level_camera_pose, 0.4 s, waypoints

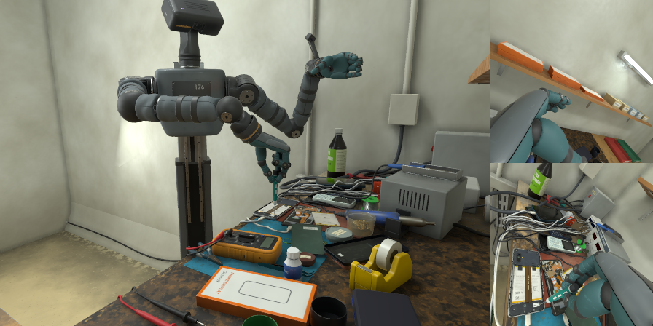R 75 219 808, 11 99 6, 91 -13 39, 1, tips 14 38 124, 25 55 126, 6 54 125, -10 43 56, -22 42 51. L 250 -69 923, -39 24 -89, -87 23 44, 96, tips 15 12 123, 21 -106 124, 4 -106 125, -13 -107 122, -28 -104 102. Camera 342, 0 22 98, 100 1 0
R519555452511599506591487539001t500500500i500500500m500500500r500500500l500500500 L563483481461524411413523544096t500500500i500500500m500500500r500500500l500500500

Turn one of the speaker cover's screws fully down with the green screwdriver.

R518555453513599501599487495000t501509497i498493498m500497498l501500500 L562483481461524411413523544096
